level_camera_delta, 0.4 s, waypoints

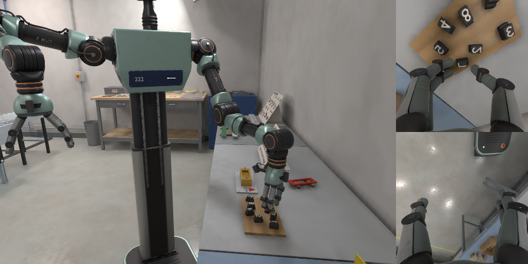R -447 216 652, 0 100 0, 92 0 38, 126, tips 0 -75 146, 12 74 147, -12 74 147. L 255 470 738, 0 100 0, 69 0 72, 32, tips 0 25 145, 12 -24 147, -12 -24 147. Base. Camera 534, 0 27 96, 100 1 0

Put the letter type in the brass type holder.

R500500500500500500500 L500521501500502500493t500498500i500502500m500502500 B500500500
